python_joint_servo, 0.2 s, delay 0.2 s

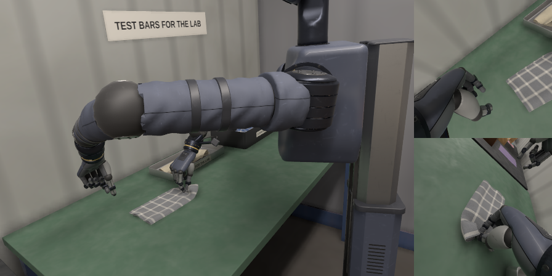R joints 56 49 -82 104 72 -41 -13, 481 -116 15, 1 2 -100, 43 90 2, 0, tips 16 45 124, 16 60 125, 7 44 64, -10 41 57, -21 41 52. L joints 98 35 -115 80 104 -43 13, 618 137 134, -24 -6 -97, -85 50 17, 16, tips 15 -25 124, 15 -69 125, 6 -43 74, -10 -40 66, -22 -39 59. Torso joints 725. Base. Camera 82 809 530, 29 -90 -31, -96 -28 -9
right.servo_j([0.975, 0.855, -1.423, 1.812, 1.260, -0.710, -0.227])
right.gripper.move(0.000)
right.move_thumb(0.016, 0.045, 0.124)
right.move_index(0.016, 0.060, 0.125)
right.move_middle(0.007, 0.044, 0.064)
right.move_ring(-0.010, 0.041, 0.057)
right.move_little(-0.021, 0.041, 0.052)
left.servo_j([1.704, 0.604, -2.002, 1.390, 1.818, -0.752, 0.231])
left.gripper.move(0.016)
left.move_thumb(0.015, -0.025, 0.124)
left.move_index(0.015, -0.069, 0.125)
left.move_middle(0.006, -0.043, 0.074)
left.move_ring(-0.010, -0.040, 0.066)
left.move_little(-0.022, -0.039, 0.059)
torso.move(0.725)
base.move(0.000, 0.000, 0.000)

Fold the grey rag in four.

right.servo_j([0.975, 0.830, -1.426, 1.792, 1.251, -0.716, -0.217])
right.move_thumb(0.016, 0.054, 0.120)
right.move_index(0.017, 0.053, 0.122)
right.move_middle(0.007, 0.045, 0.063)
right.move_ring(-0.010, 0.043, 0.056)
right.move_little(-0.021, 0.041, 0.051)
left.servo_j([1.702, 0.602, -2.001, 1.384, 1.821, -0.753, 0.227])
left.move_index(0.015, -0.068, 0.125)
left.move_middle(0.006, -0.044, 0.073)
left.move_little(-0.021, -0.040, 0.060)
